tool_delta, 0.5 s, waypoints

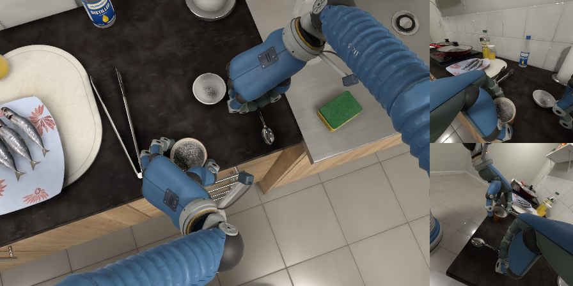R 106 946 348, 3 100 -3, -95 1 -30, 0, tips 29 62 176, 34 85 178, 11 70 112, -19 66 99. L -59 948 212, 19 85 50, 94 0 -35, 80, tips 27 -20 198, 42 -126 200, 11 -126 200, -19 -68 90. Camera 1898, 1 97 25, 100 -1 0

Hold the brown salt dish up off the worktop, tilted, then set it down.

R503496537497508496500t500502499i500498499m500500501r500499501 L500499500498499500486t501483499i499509499m500509498r500500500
